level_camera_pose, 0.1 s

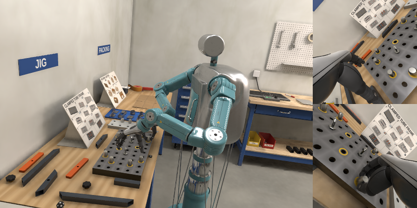R 15 675 1373, -1 100 1, -99 -1 12, 18, tips 14 30 124, 24 63 125, 6 63 125. L -71 565 1029, 0 100 0, 96 0 -29, 96, tips 15 12 123, 21 -106 124, 4 -106 125. Base. Camera 733, 3 30 95, 100 -10 0
R504669593499600501401499512018t500500500i500500500m500500500 L482641507500600500596500471096t500500500i500500500m500500500 B500500500

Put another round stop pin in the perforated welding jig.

R504669593499600501401499512021t500499500i500502500m500502500
